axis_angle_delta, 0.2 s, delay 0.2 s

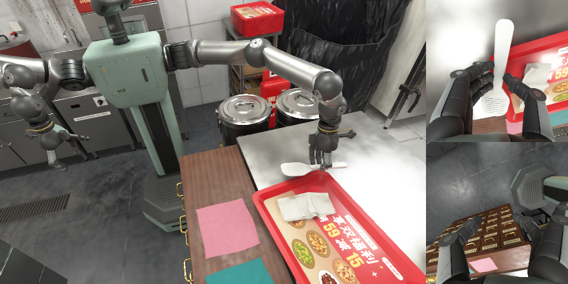R 403 -250 181, 0 0 -100, -97 26 0, 56, tips 0 -37 145, 23 101 131, 0 36 147, -23 101 130. L 592 634 73, 11 0 -99, 97 -21 11, 15, tips 0 20 144, 23 -13 147, 0 -13 146, -23 -13 146. Camera 1073 215 729, -74 7 -67, 19 98 -11

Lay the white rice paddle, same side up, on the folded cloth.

right position: 0.0 0.0 0.0; gripper: 5.6; thumb: 0.0 0.0 0.0; index: 0.0 0.2 -0.1; middle: 0.0 0.0 -0.1; ring: 0.0 0.2 -0.1
left position: 6.9 -5.1 -0.1; rotation: -0.04 -0.60 0.80 7.8; gripper: 0.0; thumb: 0.0 -1.4 -0.5; index: 0.0 0.7 -0.3; middle: 0.0 0.9 -0.3; ring: 0.0 0.6 -0.2
